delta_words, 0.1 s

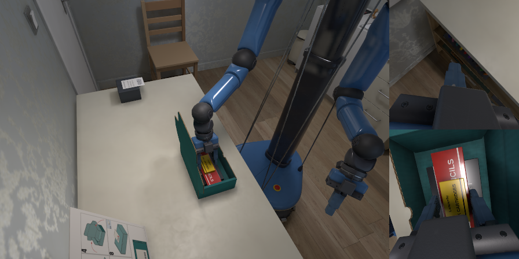R 60 779 542, 11 94 -32, -94 0 -33, 58. L 430 696 311, -34 79 -50, -83 -1 55, 0. Base. Camera 825, 1 73 68, 100 -1 0

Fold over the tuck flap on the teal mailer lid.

R up 8 L right 0 open 1 B500500500
